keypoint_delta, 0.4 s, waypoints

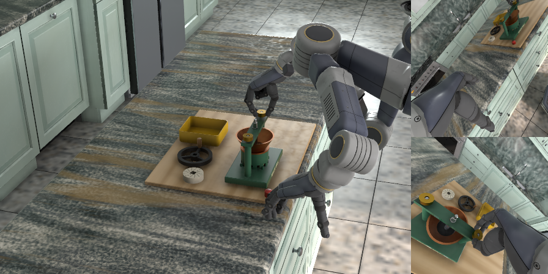R 140 825 1684, 1 100 0, -96 1 28, 18, tips 16 31 124, 24 64 125, 6 65 125, -10 42 56, -22 42 51. L 171 780 1088, 0 100 0, 73 0 -68, 96, tips 15 12 123, 21 -105 124, 4 -106 125, -13 -107 122, -28 -104 102. Base. Camera 1865, -1 47 88, 100 3 0

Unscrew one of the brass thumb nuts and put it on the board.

R499500501482500524517499478t501512496i499494498m500494498r500501499l501499501 L499501500501498499502500501t500500500i500500500 B500500500
